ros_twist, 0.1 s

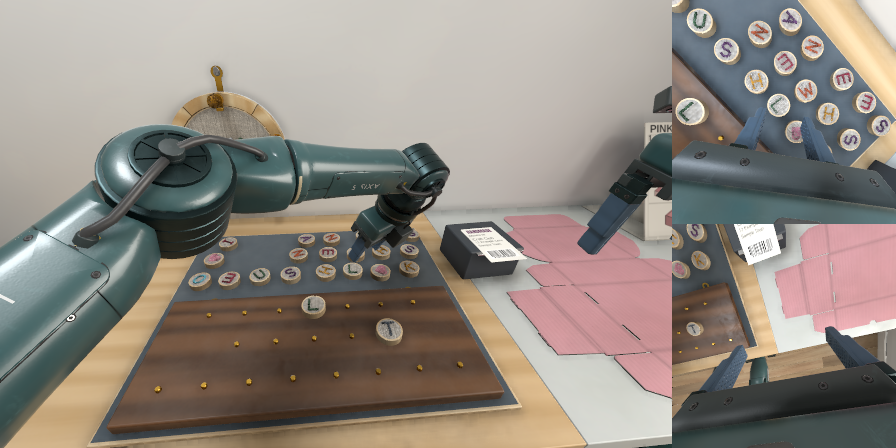R 352 -382 229, 14 -1 -99, 0 -100 1, 110. L 543 -96 85, 34 26 -90, 59 -81 -1, 50. Base. Camera 119 -7 413, 85 -6 -53, -7 -100 0

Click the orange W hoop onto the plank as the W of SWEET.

right_twist: {linear: {x: 0.000, y: 0.000, z: 0.000}, angular: {x: 0.00, y: 0.00, z: 0.00}}
right_gripper: {position: 0.110}
left_twist: {linear: {x: 0.173, y: 0.019, z: -0.034}, angular: {x: 0.03, y: -0.07, z: -0.61}}
left_gripper: {position: 0.050}
cmd_vel: {linear: {x: 0.000, y: 0.000}, angular: {z: 0.00}}
